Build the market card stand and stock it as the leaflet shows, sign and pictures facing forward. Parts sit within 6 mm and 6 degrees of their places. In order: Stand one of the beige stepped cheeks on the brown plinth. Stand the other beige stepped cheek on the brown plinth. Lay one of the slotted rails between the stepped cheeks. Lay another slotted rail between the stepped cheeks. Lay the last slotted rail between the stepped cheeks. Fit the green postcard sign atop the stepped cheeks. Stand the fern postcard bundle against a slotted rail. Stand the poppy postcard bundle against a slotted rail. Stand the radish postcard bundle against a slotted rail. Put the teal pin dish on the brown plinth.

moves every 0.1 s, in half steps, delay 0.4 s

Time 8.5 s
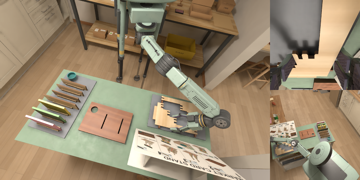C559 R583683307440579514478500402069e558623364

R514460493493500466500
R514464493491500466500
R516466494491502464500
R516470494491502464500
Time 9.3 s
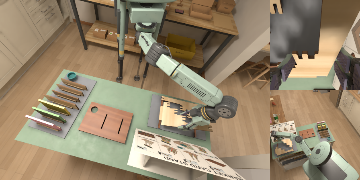C559 R588666305475597505477499403069e542608367

R511478494491502464500e429532498
R511478494491500464500
R511478494491500464500
R511478494491500464500
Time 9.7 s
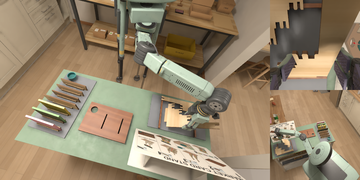C559 R591660304502600499476499403069e527608367

R510480496493500465500
R510478496493502465500
R513478495491502464500
R512480497491500466500
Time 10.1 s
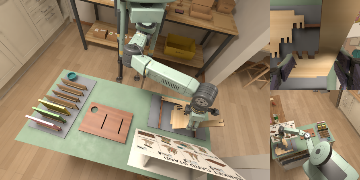C559 R593655302528596491475499403069e512613368

R510480496491500466500
R509482495493500466500
R509484495494500469500
R508486497494500473500
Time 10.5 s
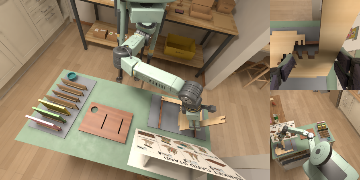C559 R596650301553584485474499403069e500619370

R507488499494500478500
R503492499498500488500
R501498498500500496500
hold
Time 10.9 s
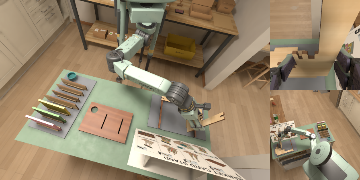C559 R598646300571568481474500403069e492629372

R500500500
hold
hold
hold
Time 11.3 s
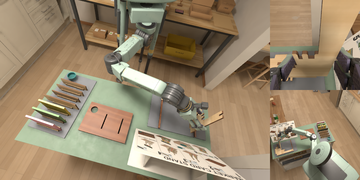C559 R598645300576561479474500404069e489634372

hold
R502500501
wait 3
B500499500
B499496500
B498492500
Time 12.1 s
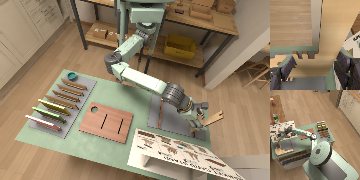C559 R599645300576562479474500404069e489634372

R497498501 B497487500
B496483500
B495479500
B494476499
B493472499
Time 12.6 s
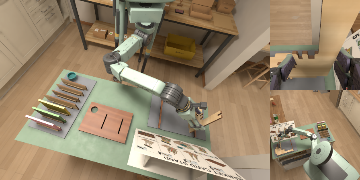C559 R596645300576562479474500404069e488634372

B492469500
B492466500
B491463500
B491461500
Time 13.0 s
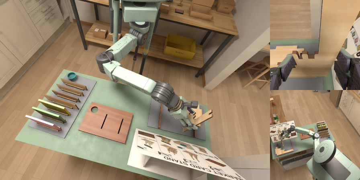C559 R586645301576562479474500404069e478634373

B490460500
B490458500
B490458499
B490458499
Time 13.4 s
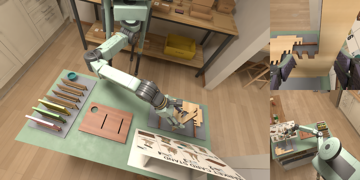C559 R570645302576561479474500404069e463634375

B489457500
B489458500
B490458500
B490459500
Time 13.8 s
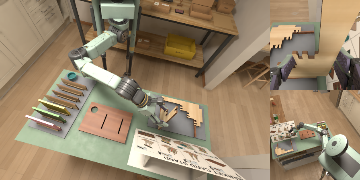C559 R551645304576561479473500404069e444634376

B490460500
B491462499
B492465499
B492468500
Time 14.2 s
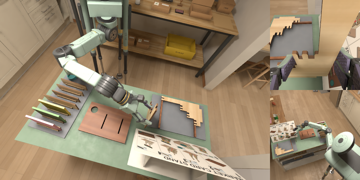C559 R532645305576561479473500404069e425634378

B493471500
B494474500
B494477500
B495482500
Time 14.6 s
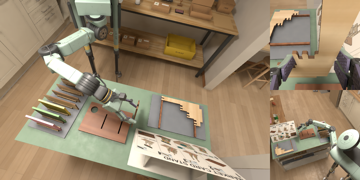C559 R514645307576561479473500404069e407634379

B497486500
B498489500
B498494500
hold
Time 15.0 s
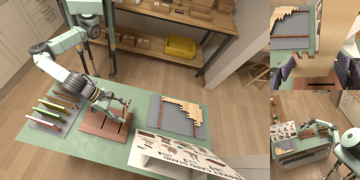C559 R503645308576561479473500404069e395634380

hold
hold
hold
hold
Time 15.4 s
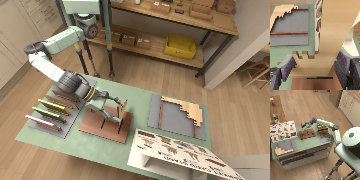C559 R499645308576561479473500404069e390634381

hold
R499502497
R495510481
R492518462
R491524449
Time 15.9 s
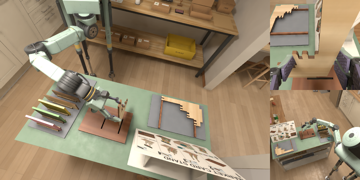C559 R499645308576562479473500404069e390634381

R491524444
R495522456
R495520470
R497510486
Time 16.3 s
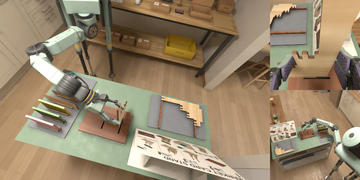C559 R498647304576562479473500404069e392635380

R498504495500500500500
hold
hold
R500504500
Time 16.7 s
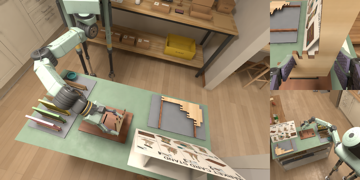C559 R497652294576561479474500404069e397638376

R500510500
R500516500
R500516500
R500518500
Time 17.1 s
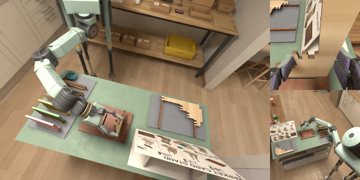C559 R497653294576562479474500404069e398639376

R499520502
R500516500
R500512500
hold
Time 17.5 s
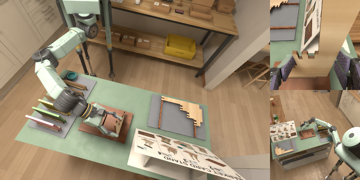C559 R497656294576562479474500404069e397640376

hold
hold
R500502500500500500519
hold
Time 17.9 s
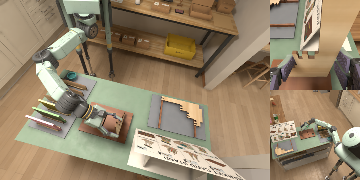C559 R497659294576561479474500404069e397642376

hold
hold
hold
hold
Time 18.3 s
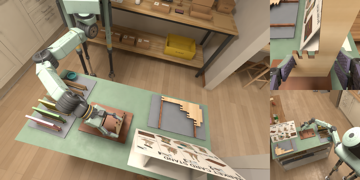C559 R497659294576561479474500404072e397643377

R490494502
R473484506
R462474512504502500500
R460468518510508498500
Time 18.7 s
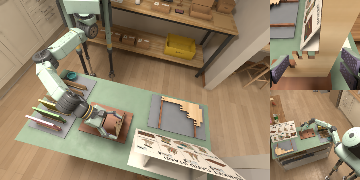C559 R497659294576561479474500404088e397643377

R470476515510510498500
R486490507506506501500
R499498502
hold
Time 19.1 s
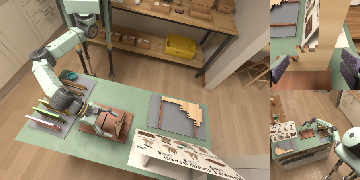C559 R491655296576562479472502404088e393641378

hold
hold
hold
R499494506510510496500
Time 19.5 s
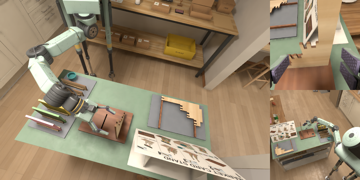C559 R488653297575562478468506405088e390639381

R500488515520522493500
R503488519525526493500
R508492517527526494500
R511494515527526494500
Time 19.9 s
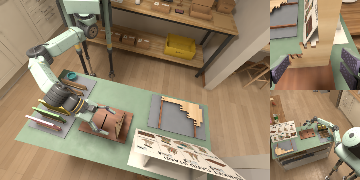C559 R488653297575562478467507406088e390639381

R512496514524526495500
R513494514524526495500
R516496513525526493500
R518498514525524493500
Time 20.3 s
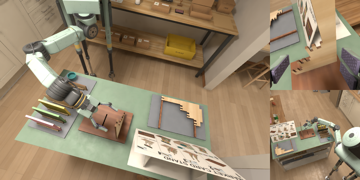C559 R489651301574563476451526417088e387635383

R518498514527526494500
R520500515527526494500
R521498513525526493500
R522500514524524495500
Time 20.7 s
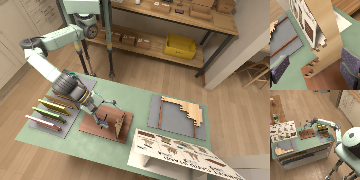C559 R492650304572564473437543435088e386629384

R523500512524524495500
R525500513525526493500
R529502514525526493500
R531502515524526495500
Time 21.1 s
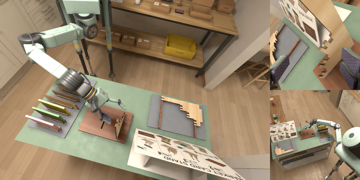C559 R497649307569566471429557459088e387623385

R533504514525526493500
R535504515525526493500e523488492
R537506516527526494504e525498487
R539506515524524495500e527504483
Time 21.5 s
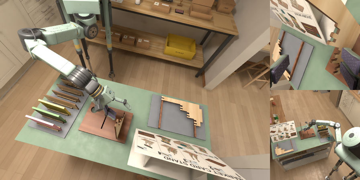C559 R503650310567568471426566484088e391616385

R543506516525526493500e530500485
R545508517525526493500e534496486
R551508517527526494500e538504481
R554508516527526494500e543500481
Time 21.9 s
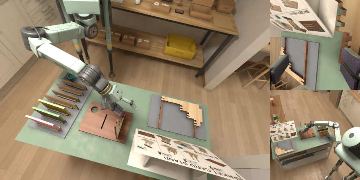C559 R511651313565571471429570513092e396612383

R556512517525526493500e545490486
R558512518524526495500e546504483
R559512519524526495500e550512480
R564514518525526493500
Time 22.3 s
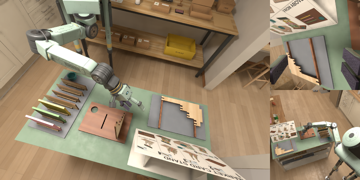C559 R521652317563573473438568539092e404613379

R568516520525526493500
R572516520525526493500
R575516519524526495500
R578518520524526495500
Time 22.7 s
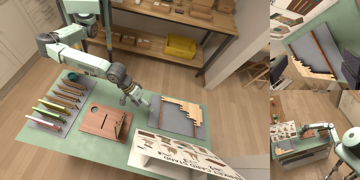C559 R535655321561575475451560563092e414613376

R582518522525526493500
R585520521525526493500
R583520520525526493500
R582520522523526492500
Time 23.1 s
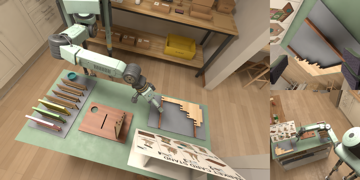C559 R551659325559577477468548581092e429612373

R582520522522524494500
R585520521525526493500
R583522520525526493500
R582522522525526493500
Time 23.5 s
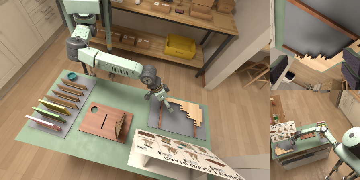C559 R570664330559578481488532594092e446614373

R576522519522524494500
R565522517518520494500e572518526
R551520513512516497500e558500531
R530510506508508497500e536494522
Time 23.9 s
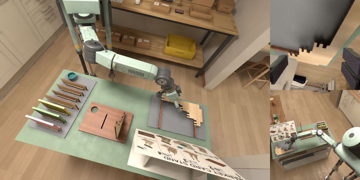C559 R588668334559579484508513599092e465619375

hold
hold
hold
R500518500
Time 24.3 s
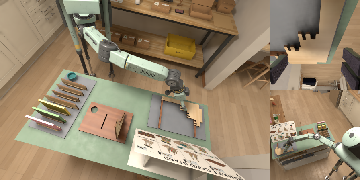C559 R602673338560579486522500598092e481622382

R497536501
R498544499
R499538497
R499530502
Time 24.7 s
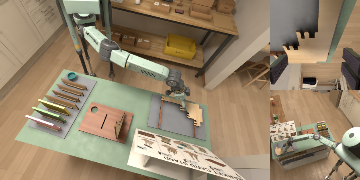C559 R602673338560579487522500598092e482622383

R499522502
R500512500
hold
hold
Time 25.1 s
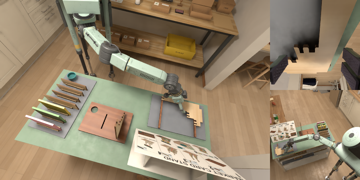C559 R601682338560579487522500598092e482625381

R500500500500500500463
hold
R500500500
hold
hold
